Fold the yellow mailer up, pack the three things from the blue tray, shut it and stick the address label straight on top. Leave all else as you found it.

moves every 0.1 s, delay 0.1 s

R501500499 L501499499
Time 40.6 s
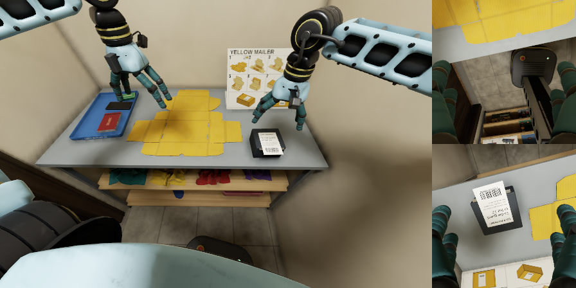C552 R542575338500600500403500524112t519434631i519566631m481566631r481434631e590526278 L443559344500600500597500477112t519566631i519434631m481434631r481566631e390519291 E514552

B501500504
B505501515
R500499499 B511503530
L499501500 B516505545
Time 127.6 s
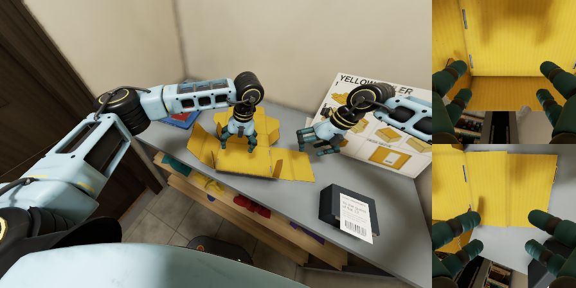C552 R580606330476597503596524484040t519472613i519528614m481528613r481472614e614545255 L516609336499600499599501484072t519544631i519455631m481456631r481545631e441557321 E514552

R537522493504500519500t500508496i500492495m500492496r500508495 L503559498t500489500i500511500m500512500r500489500
R531526494503500516500t500508499i500491498m500491498r500509498 L500552499t500495500i500510500m500510500r500489500
R523530495502500512500t500502499i500497498m500496498r500503498e502513495 L499542499t500495500i500505500m500505500r500495500
R514534496502500508500t500506496i500491494m500490494r500509494 L499530499i500504500m500503500r500495500
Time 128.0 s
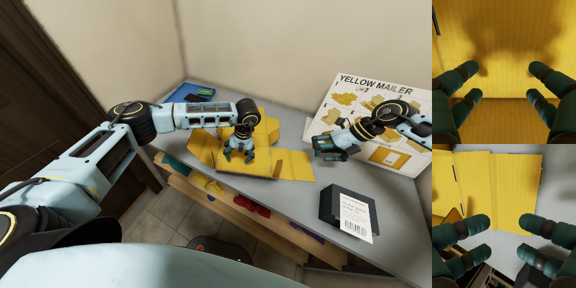C552 R590613329460591506590541485023t519481609i519520609m481520609r481480609e616550250 L517625336499600499599501484053t519534631i519466631m481467631r481534632e442563320 E514552

R507536498t500503499i500496498m500496498r500504498 L499520499t500493498i500510498m500510498r500491498
R502531498t500506497i500491495m500491495r500509495 L498513499t500499500i500502500m500501500r500498500
R500521499t500500501i500499501m500499501r500500501 Li500502500m500499500r500499500
Rt500503498i500494498m500494498r500505498
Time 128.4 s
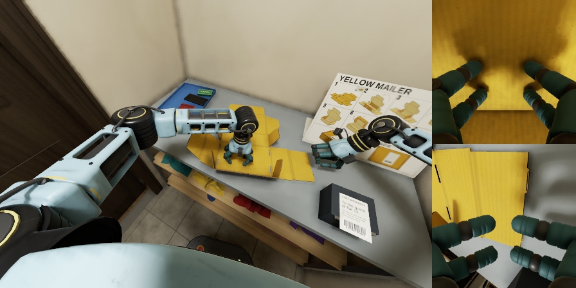C552 R593623329455589507588546486011t519486606i519513605m481513605r481487605e617554251 L517630337500600500599500484046t519530631i519468631m481472630r481532631e443566320 E514552

Rt500497503i500504504m500505504r500496504 Lm500496501
hold
Li500502500m500495501
Lt500502501i500503501r500498501
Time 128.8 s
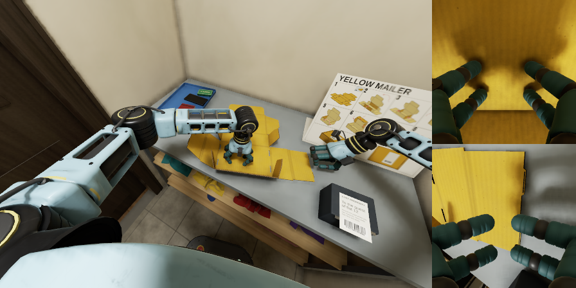C552 R593625329455589507588546486016t519483609i519515608m481515608r481485608e616555252 L517630337500600501599500484046t519530631i519468631m481472630r481532631e443566321 E514552

Lt500503501m500494502
R499499501
R499499502 Lm500493502
R499499503 Lt500504500
Li500504500m500492501
Lm500491501
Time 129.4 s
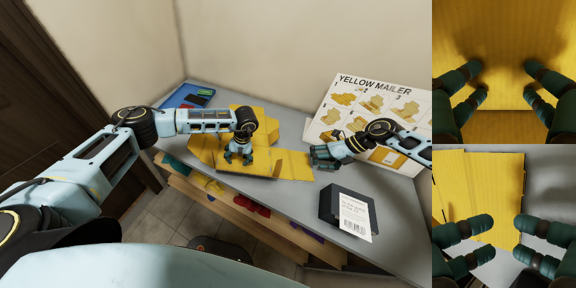C552 R593625329455589507588546486018t519483609i519517609m481517609r481483609e616555252 L517629337500600500599500484048t518532631i519468631m481471631r481531631e443566321 E514552

hold
Lm500491501
Li500505500m500490501
R499501500
R498511500 Lm500490501
R498521500 Lt500500501i500506500
R497526500 Lt500498500m500502500r500495500
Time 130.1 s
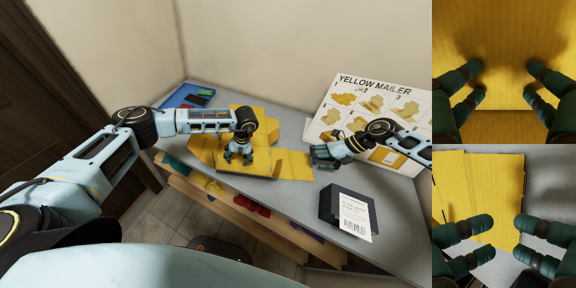C552 R593625329455589507588546486018t519483609i519517609m481517609r481483609e616555252 L517630337500600500599500484049t518533631i519468631m481469631r481531631e443566321 E514552

R497524500 Lt500494499i500510499m500510499r500490499
R497517500 Lt500490498i500515497m500515497r500485497
R496510501
R494505501 Lt500504501i500499501m500496501r500500501
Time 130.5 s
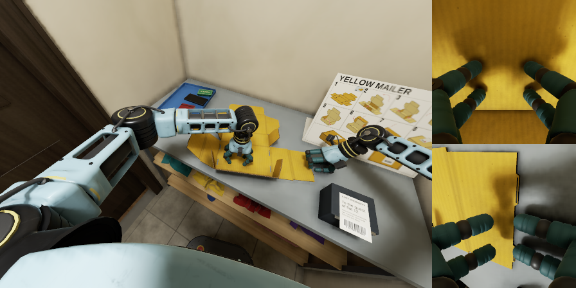C552 R592633329455589507588546486018t519483609i519517609m481517609r481483609e615558254 L517630337500600500599500484041t519527630i519470630m481473630r481531631e443566321 E514552

R492502501 Li500494502
R493499501 Lt500509501i500490502m500489502
R495497501 Lt500508501i500489502m500489502r500502501
R498494501500500504500m500500501 Li500488502m500488502r500502501
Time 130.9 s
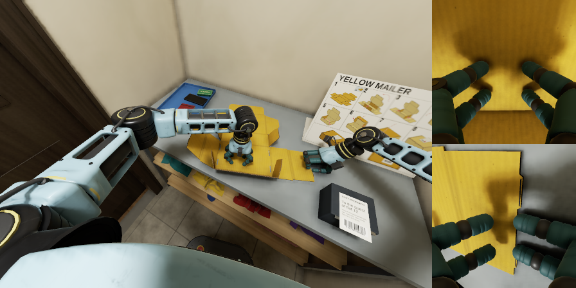C552 R590634330455589507588545486017t519483609i519516609m481517609r481483609e615558254 L517630337501600500599499484036t519528630i519476630m481476630r481530631e442566320 E514552

R498491501501501509500 Lt500505501i500487502m500487502r500503501
R498489500502501514500 Li500487502m500487502
R498487500503500517500m500499500 Li500487502m500487502r500504501
R496485500503500517500 Lt500504501i500487502m500487502
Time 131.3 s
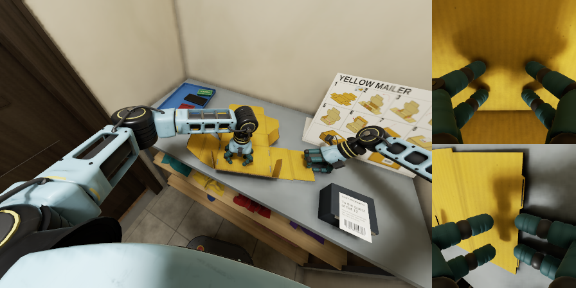C552 R590631330447585508583553486019t519483609i519518609m481518610r481483609e615559253 L517630337501600500599499484043t518531631i519472630m481472630r481530631e442566321 E514552

R494483501503500515500m500498499 Lm500487502r500504502
R491480501502500511500i500498500m500497499 Li500488502m500487502r500505502
R488479502 L496510500t500504501i500488502
R484479503 Lr500506502
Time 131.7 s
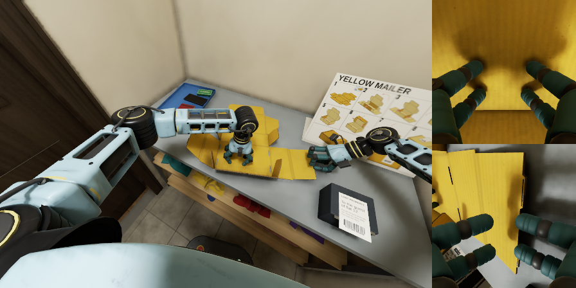C552 R589627330436576511575565488019t519483609i519518609m481518609r481483609e615560252 L517630337500600500599500483047t518532631i519469631m481470631r481529631e442566321 E514552

R483480503i500498500 Lm500489501r500507501
R493484501i500498500m500497500 Lr500508501
R505490499499500499500 Lt500502500i500491501
R512498498498500494500e501493500 Lt500501500r500509501
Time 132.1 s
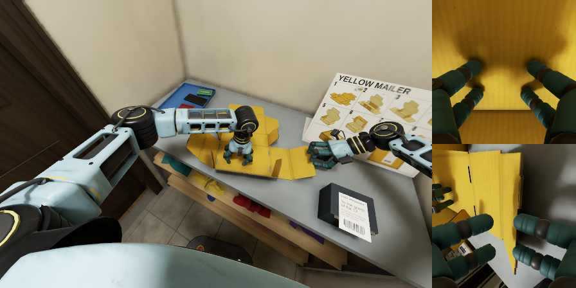C552 R586620331434574511573567488017t519483609i519516609m481516609r481483609e616558251 L517629337500600500599500483049t518533632i519468631m481466631r481529631e443566321 E514552

R512505498498500488500 Lm500494501
R508507499498500488500i500501500m500501500
Lt500499500i500491501m500495501r500509501
Rm500502500 Lm500496501
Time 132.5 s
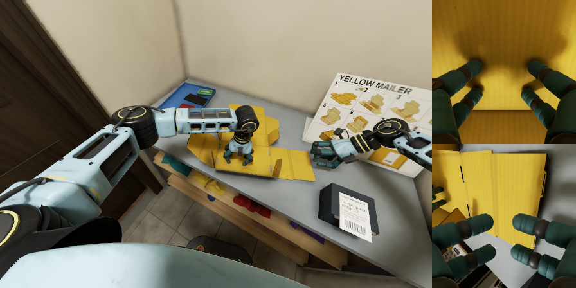C552 R589620330441580510579560487017t519483609i519515609m481515609r481483609e616556251 L517629337500600500599500483049t518534631i519468631m481466631r481529631e443566321 E514552

Lt500498500
Lm500497501r500510501
Lt500497500
R499501501500500499500t500496500i500504500m500504500r500496500 Lm500498501
R499510500499500496500 Lt500496500m500499501
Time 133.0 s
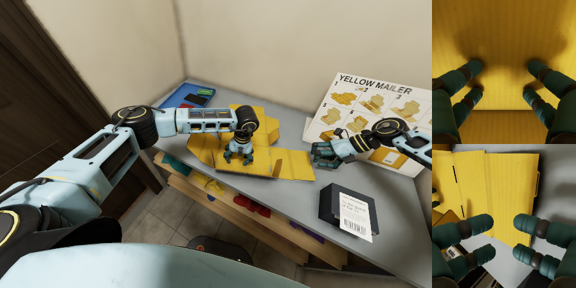C552 R590621330443582509581557487019t519482609i519517609m481518609r481483609e616555251 L517629337500600500599500483049t519533631i519468631m481466632r481532631e443566321 E514552

R500521500499500493500i500504500
R501531500498500491500 Lt500496500i500492501m500500501
R501533500498500490500 Lm500501500r500507500
R498527500499500492500 Lt500496499
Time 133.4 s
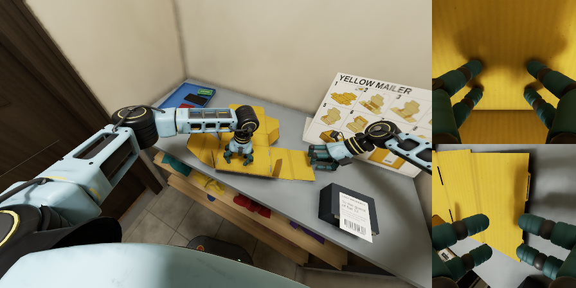C552 R591627330449585508584552486026t519479609i519521609m481521609r481480609e616556252 L517629337500600500599500483048t519532631i519468631m481466632r481533631e443566321 E514552

R496517501 Lt500495499m500502500r500505500
R493508501500500498500 Li500493500m500503500
R493503501500500501500 Lm500503500r500501500
R494497501501500507500 Lm500504501r500500501
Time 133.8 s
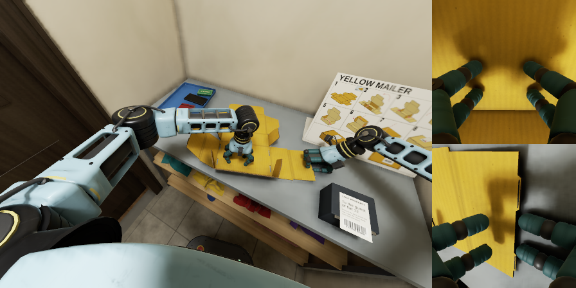C552 R590633330453588507587548486026t519479609i519521609m481521609r481479609e615558254 L517629337500600500599500483044t519528630i519468631m481466631r481536631e443566321 E514552

R496491501502500512500 Lt500500501i500493501m500504501r500499501
R496487501503500514500 Lt500501501m500505501r500498501
R496484501502500513500 Li500496501r500497501
R493482502502500510500i500499500 Lt500502501m500506500r500496501
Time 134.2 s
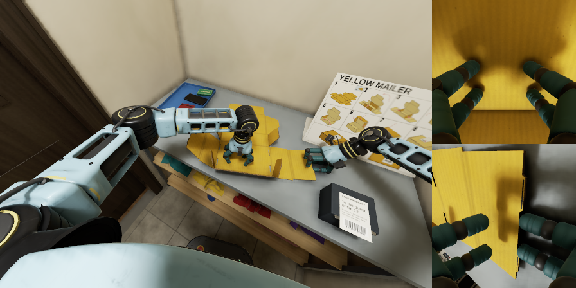C552 R589630330444582509581557487027t519479609i519522609m481522609r481479609e615559253 L517629337500600500599500483047t519528631i519466631m481466631r481536631e443566321 E514552

R491480502501500508500 Li500498501r500495501
R487478503 Lt500503501m500507500
R482477503500500501500m500499500 Li500499500r500493500
R476476504499500498500i500498500 Lt500504501m500508500r500492500
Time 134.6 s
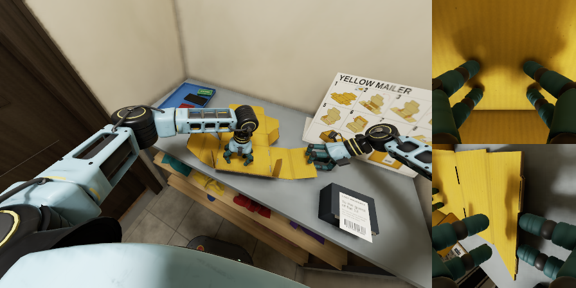C552 R585623331437577510576563488026t519479609i519521609m481521609r481479609e616558252 L517629337500600500599500483047t519529631i519466631m481467631r481536632e443566321 E514552

R472474505499500495500m500499500e501485501 Lt500504500i500500501
R467472506499500492500i500499500e499482505 Lt501505500m500508500r500490500e500502499
R462471507498500490500 Li500501500m500509499r500489499
R456468507498500491500 Lt500503500r500488499
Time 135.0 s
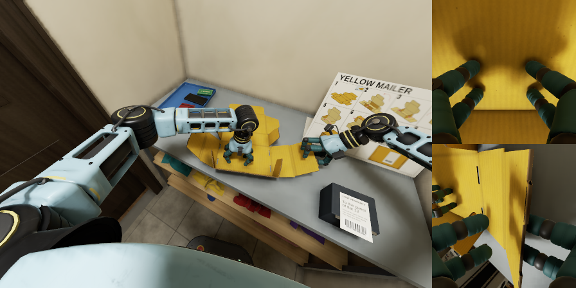C552 R576615332443582509581558487026t519479609i519521609m481521609r481479609e616553253 L517629337500600500599500483050t519532631i519466631m481467631r481536632e443566321 E514552

R452467508499500493500 Li500502500
R449470508499500495500 Li500503501r500487499
R446476509499500496500 Lt500501500i500504501
R445485509499500497500 Li500505500m500503500r500486498
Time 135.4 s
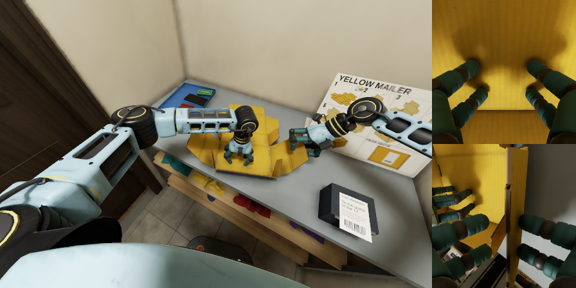C552 R564607334448585508584552486026t519479609i519521609m481521609r481479609e614550256 L517629337500600500599500483051t519533631i519465631m481473631r481535631e443566321 E514552

R446493509 Lm500501500
R450503508500500499500e483496526 Li500507500m500499500r500486498
R456507507500500499500 Lt500499500m500497501
R472493505501500495500 Lt500497501i500507501m500496502r500502501
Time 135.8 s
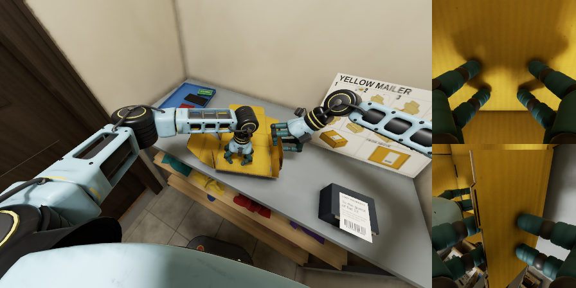C552 R548604337451587508586550485025t519479609i519520609m481520609r481479609e610548264 L517629337500600501599500484052t519534631i519466631m481476630r481522630e443566321 E514552

R487472503502501490500 Lm500494502r500508502
R500454502503501485500 Lt500496501i500508501m500493502r500509502
R508449505503502482500 Lm500492501r500508501
R519462518502502480500i500501500 Lt500496500i500509500m500491501r500508501
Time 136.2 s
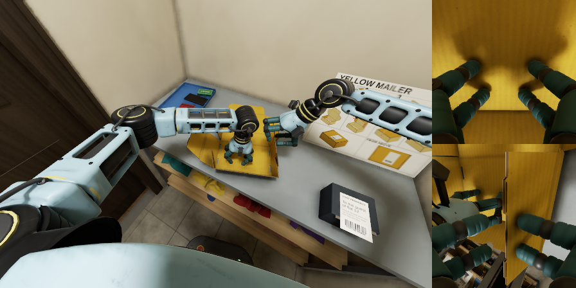C552 R544596338460591510590541486025t519479609i519520609m481521609r481479609e607542268 L518629337500600501599500484051t519534631i519466632m481475631r481526631e443565321 E514552

R529481534502502479500 Lt500495500i500509500m500491501
R537497546502501478500e472486526 Li500510500m500492501r500507501
R541506552502501478500 Lt499494499m500492500r500506500
R542509554503502478500 Lt499493499i500511499m500493501r500506500
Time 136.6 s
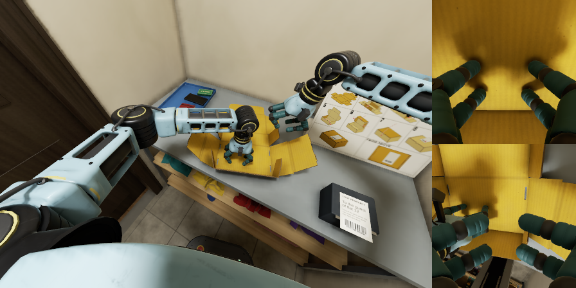C552 R553590347480597512597521485026t519479609i519521609m481520609r481479609e601536273 L518629337500600501599500484051t519534632i519467632m481470631r481530631e443566321 E514552

R540510552503502479500 Lr500506500
R531508539503501484500 Lt500496500
Li500510499
Lm500497501r500504501
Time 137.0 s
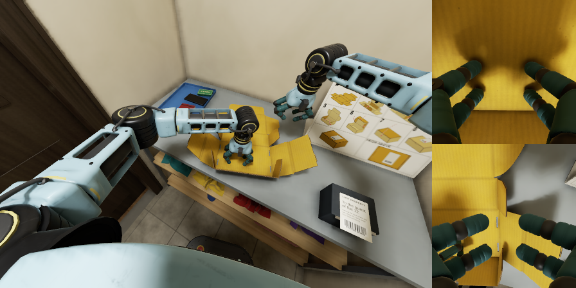C552 R565593361500599514599503484026t519479609i519521609m481520609r481479609e591536281 L517630337499600501599501484046t518530631i519468631m481467631r481533630e444566320 E514552

Lt501498500i500510499r500503501
Lm500498501r500502501
Lm500499501
Lt501500500i500501500r500502501
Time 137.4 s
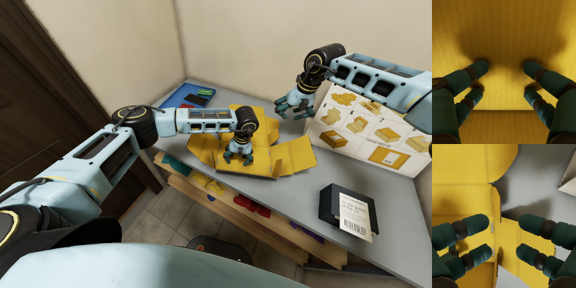C552 R566593363502599515599500484026t519479609i519521609m481520609r481479609e589536282 L517630337500600500599500483037t518529631i519476630m481466631r481533631e443566320 E514552

Li500499500m500500501r500501501
R500501500 Lt500501500i500498500
R500502500 Lt500502501i500497501m500501501
Li500495501r500500501
Li500494501m500502501
Lt500503501i500493501
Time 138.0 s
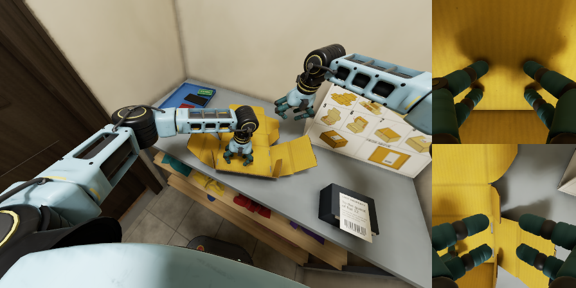C552 R566594363502599515599500484026t519479609i519521609m481520609r481479609e590536282 L517630337500600500599500483037t519528631i519475630m481466631r481533631e443566320 E514552

Lt500504501i500492501m500503501r500499501
Li500492501
Lt500504501m500504501r500498501
Rt500499503i500501503m500502503r500498503 Lt500505501i500493501
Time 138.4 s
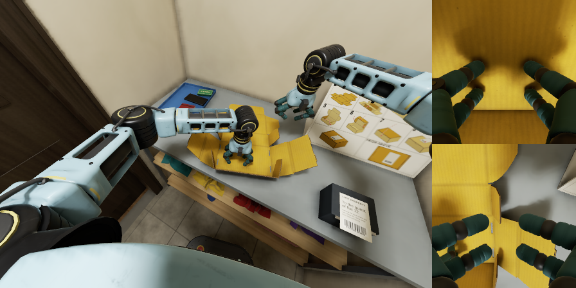C552 R566594363502599515599500484026t519479609i519521609m481520609r481479609e590536282 L517629337500600500599500483042t519529631i519471631m481467631r481533631e443566320 E514552

Rt500489513i500511513m500512513r500489513 Lm500504501r500497501
Rt500475520i500527521m500528521r500472521 Lt500505501m500505501
Rt500465517i500538518m500538518r500462518
Rt500468508i500533510m500532510r500467510 Lt500505500r500496500
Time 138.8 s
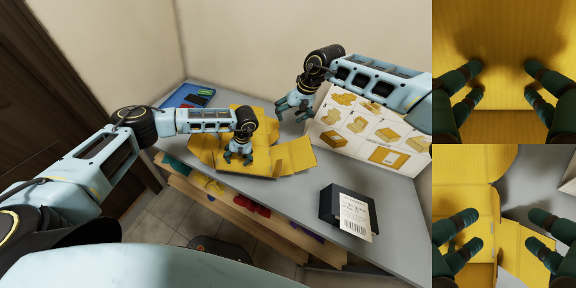C552 R566594363502599515599500484075t519454630i519545629m481545629r481455629e590536282 L517629337500600500599500483047t519530631i519468631m481467632r481533632e443566321 E514552

Ri500518503m500518503r500482503 Lm500506500
Ri500509499m500509499r500491499 Lr500495500
Rt500498500i500504499r500496499 Lt499502500i500498500m500507500
Rt500499500m500503499 Lr500495500
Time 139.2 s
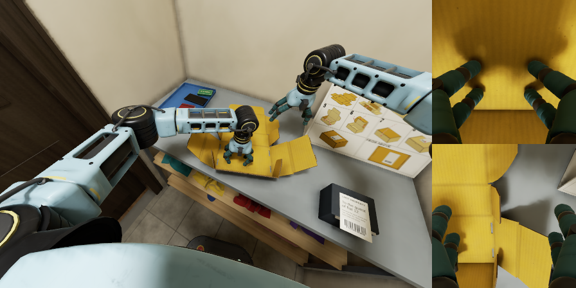C552 R566594363502599515599500484112t519435631i519564632m481564632r481436631e590536282 L517629337500600500599500483050t519534631i519467631m481467632r481533632e443566321 E514552

R500502501t500505500i500496500m500495500r500505500 Lm500508500r500494500
R500505503t500505500m500495500 Lt500499501i500499501
R499507504t500504500m500495500
R499509505t500504500i500496500m500496500r500504500 Lt500498500m500509499r500493499
R499509505t500504500i500496500m500495500r500504500 Li500501500
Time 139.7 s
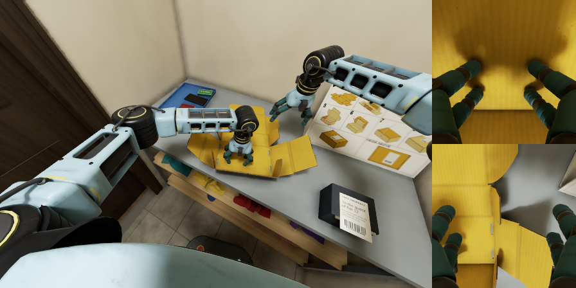C552 R566595363502599515599500484105t519440631i519561632m481560631r481440631e589537283 L517629337500600500599500483051t518534632i519467631m481467632r481532632e443566321 E514552

R499510505t500504500i500496500r500504500 Lt500497500m500510499
R499510504t500504500i500496500m500496500r500504500
R499510504t500504500i500497500m500496500r500504500 Lt500496500i500501500m500510499
R499510504t500504500i500497500m500496500r500504500 Lt500495500r500499500
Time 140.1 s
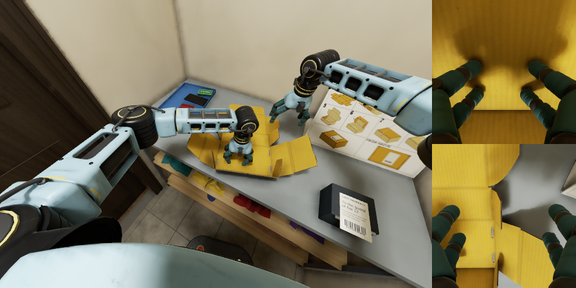C552 R566598365502599515599500484094t519445631i519555632m481555631r481445631e588538284 L517629337500600501599500483051t518534631i519467631m481467631r481527631e443566321 E514552

R499510505t500504500i500497500m500496500r500504500 Li500502500m500511499r500503500
R499510505t500504500i500497500m500496500r500504500 Lt500494499r500504500
R499510505t500504500i500497500m500496500r500504500 Lt500493499r500505500
R499510505t500504500i500497500m500496500r500504500
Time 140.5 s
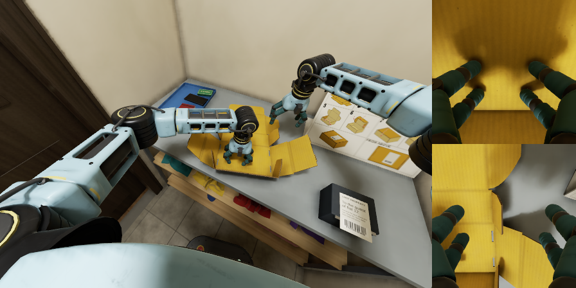C552 R566601366502599515599500484086t519450631i519552632m481550631r481450631e586540285 L517630337500600501599500483049t518533631i519468631m481468631r481528630e443566321 E514552

R499510504t500504500i500497500m500496500r500504500 Lt501494500r500504501
R499510504t500504500i500497500m500496500r500504500 Li500502501m500510500r500505502
R499510504t500504500i500496500m500496500r500504500
R499510504t500504500m500496500r500504500
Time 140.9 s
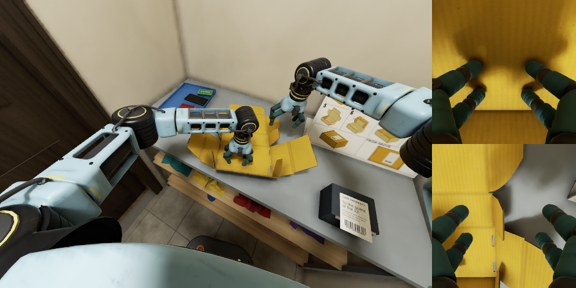C552 R566603367502599515599500484079t519454631i519549632m481546631r481454631e585541286 L517630337500600500599501483046t519530631i519468631m481469631r481529630e444566321 E514552

R499510504t500504500i500496500m500495500r500504500 Lt500498500i500502500r500505501
R500509504t500504500i500496500m500495500r500504500 Lt500500501r500505501
R500509504t500504500m500495500r500505500
R501509504t500504500i500496500m500495500r500505500 Lt499501501m500507500r500506501
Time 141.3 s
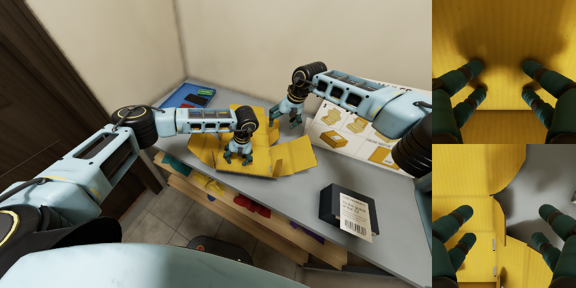C552 R565606368502599515599500484070t519459631i519545632m481541631r481458631e584543287 L517629337499600500599501483043t519528631i519469631m481470631r481530631e444566321 E514552

R500510503t500505500i500496500m500495500r500505500 Lt499502501
R500509503t500505500i500496500m500495500r500505500
R500509502t500505500i500496500m500495500r500505500 Lt499503501
R501508502t500505500i500496500m500495500r500505500 Lm500506499
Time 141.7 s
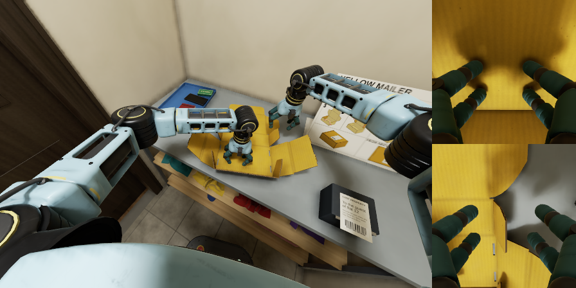C552 R565609369502599515599500484060t519465631i519541632m481536631r481463631e583545288 L517629337500600500599500484043t519528631i519469631m481471631r481531631e444566321 E514552

R501509502t500505500i500496500m500495500r500505500 Lt499504500
R501508502t500505500i500495500m500495500r500505500 Lt499505500
R501508502t500506500m500495500r500505500 Lm500504500
R501508501t500506500i500495500m500494500r500505500 Lt500504501
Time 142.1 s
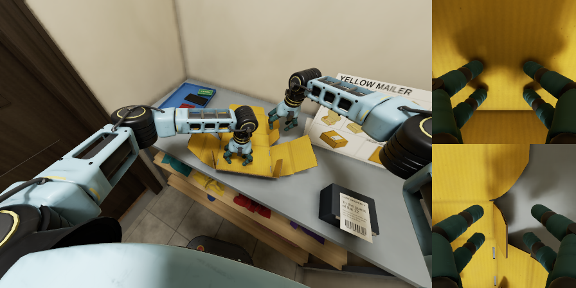C552 R565612370503599515599500484048t519472631i519536632m481530631r481470631e582547288 L517630337500600500599500484044t518530631i519469631m481472631r481531631e443566320 E514552

R501508501t500506500i500495500m500494500r500506500 Lt500504501m500503501
R501508501t500506500i500495500m500494500r500506500 Lm500502501
R501508501t500506500i500495500m500494500r500506500
R501508501t500506500i500494500m500494500r500506500 Lt501504501i500500501m500501501
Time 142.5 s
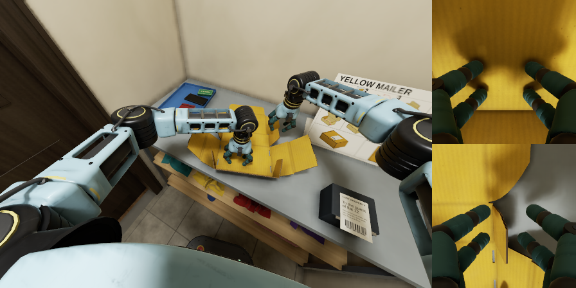C552 R565614370503599515599500484035t519480631i519531632m481523631r481476631e581548289 L517630337500600500599500484045t518530631i519469631m481472631r481531631e443566320 E514552

R501508501t500506500i500494500m500494500r500506500
R501508501t500506500i500494500m500494500r500506500 Lt501505501m500500501
R501508501t500506500i500494500m500494500r500506500
R500506501t500506500i500494500m500494500r500506500 Lm500499501r500504501
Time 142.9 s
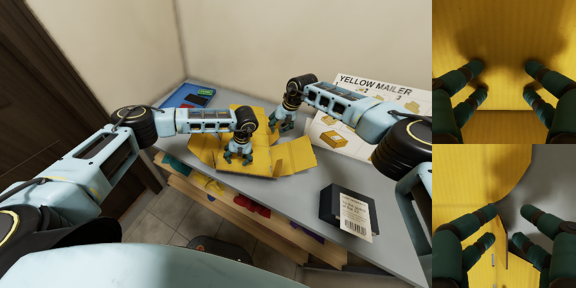C552 R565616371503599515599500484022t519486631i519525632m481517631r481482631e581549289 L517629337500600500599500483045t519530631i519469631m481472631r481531631e444566321 E514552

R499504501t500506500i500494500m500494500r500506500
R498502501t500506500i500494500m500494500r500506500 Lm500498500
R496502501i500494500m500494500r500506500
R494501501i500494500m500494500r500506500 Lm500497500
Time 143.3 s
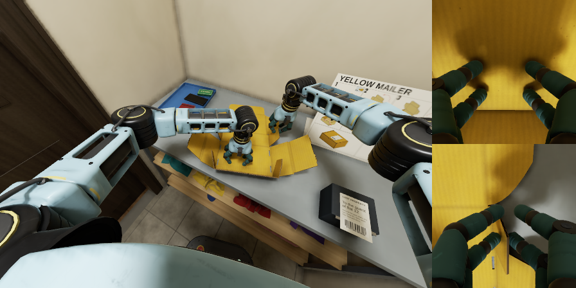C552 R565617371503599515599500484008t519494632i519518632m481510631r481489631e580550289 L517629337500600500599500483045t519530631i519469631m481471631r481531631e444566321 E514552

R492501502i500494499m500499499r500501499 Lt500505500
R491500501i500494499r500500499 Lm500497501
R491500500i500494500m500499499 Lm500497501
R492498498i500495500 Lm500496501
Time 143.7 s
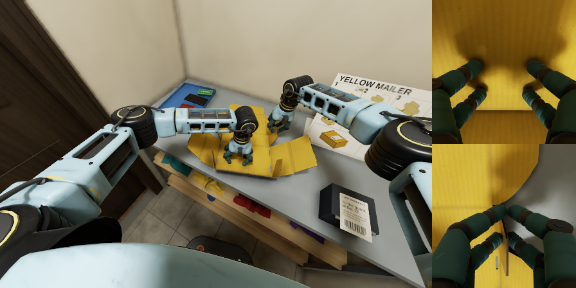C552 R562617371503599515599500484000t519496632i519511631m481509631r481491631e578550290 L517630337500600501599500483049t519534631i519468631m481470631r481530631e443566321 E514552

R494495494i500494500
R496492490t500504498i500496498m500495498r500504499 Lt500501501
R497490485t500505497i500495497m500494497r500505498 Lt500500501
R497490480t500506498i500495497m500494498r500506498 Lm500495501r500506502
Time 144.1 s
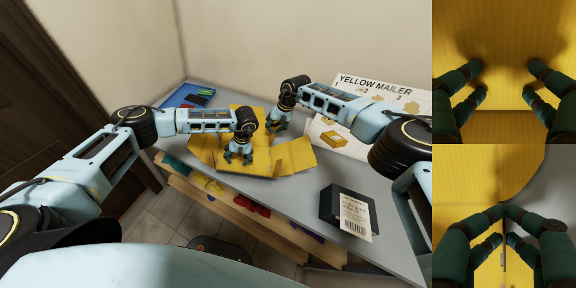C552 R560616370503599516599500484000t519496632i519508632m481508631r481492631e581547289 L517629337500600500599500483049t519534631i519468631m481470631r481530631e443566320 E514552

R497490476m500494498r500505498 Lt500499500
R496492473e522485487 Li500502500
R496495471 Lt500499500i500503500r500507501
R496498470501501500500t500513493i500481490m500481490r500518491 Lt500499500m500495501
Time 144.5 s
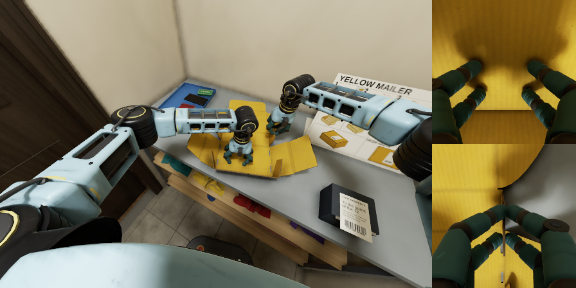C552 R559613364503599516599500484000t519497631i519509631m481508632r481492631e587544285 L517629337500600500599500483049t519533631i519468631m481470631r481530631e443566320 E514552

R496502469505501499500t499521487i500469480m500468479r500530481 Lt500498500
R496505469512501498500t498523484i500464474m500463472r500534475 Li500504501
R496508469520500496500 Lr500507501
R495511469526500495500 Lt500497500
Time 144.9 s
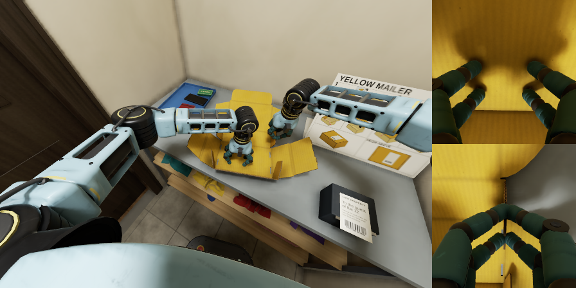C552 R558611355505596526599499483000t521500629i519508631m481507632r481495630e597538277 L518629336500600500599500483049t518533631i519468631m481469631r481531631e443566321 E514552

R494514469528499496500 Lr500507501
R494517471528499496500 Lt500497500
R494519474525499497500 Li500504500m500495501
R495518480519500498500
